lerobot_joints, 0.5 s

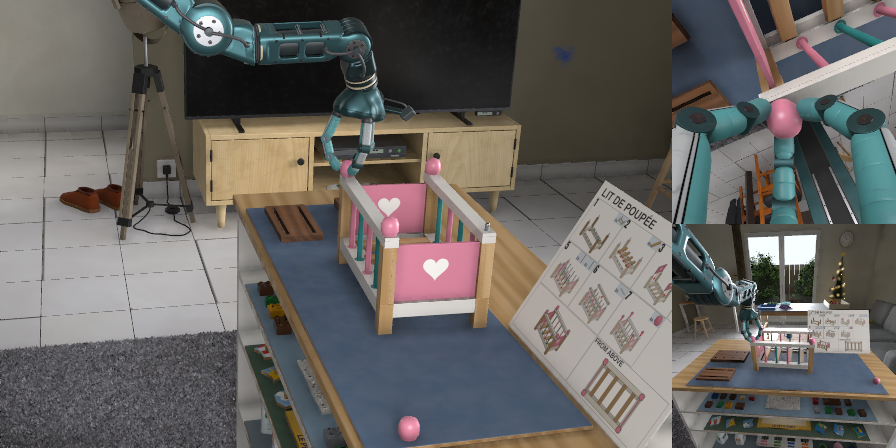R joints 3 44 48 17 -73 139, 615 -18 208, -21 -14 -97, -78 -58 25, 25, tips 0 -21 152, 18 10 152, -17 10 152. Torso joints 834. Base. Camera 62 -1745 795, 28 89 -36, 96 -28 4
{"j1.pos": 2.9, "j2.pos": 44.5, "j3.pos": 47.7, "j4.pos": 17.1, "j5.pos": -72.9, "j6.pos": 138.6, "grip.pos": 17, "thumb_x.pos": 0.0, "thumb_y.pos": -21.0, "thumb_z.pos": 151.6, "index_x.pos": 18.1, "index_y.pos": 10.4, "index_z.pos": 152.0, "middle_x.pos": -17.1, "middle_y.pos": 9.9, "middle_z.pos": 151.5, "t1.pos": 833.8, "forward.pos": 0.0, "left.pos": 0.0, "turn_left.pos": 0.0}

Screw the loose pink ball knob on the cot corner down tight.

{"j1.pos": 2.1, "j2.pos": 43.0, "j3.pos": 50.8, "j4.pos": 4.1, "j5.pos": -67.7, "j6.pos": 170.9, "grip.pos": 6, "thumb_x.pos": 0.0, "thumb_y.pos": -12.4, "thumb_z.pos": 147.7, "index_x.pos": 6.2, "index_y.pos": 3.2, "index_z.pos": 145.9, "middle_x.pos": -6.4, "middle_y.pos": 3.0, "middle_z.pos": 145.9, "t1.pos": 833.8, "forward.pos": -0.2, "left.pos": 0.0, "turn_left.pos": 0.0}
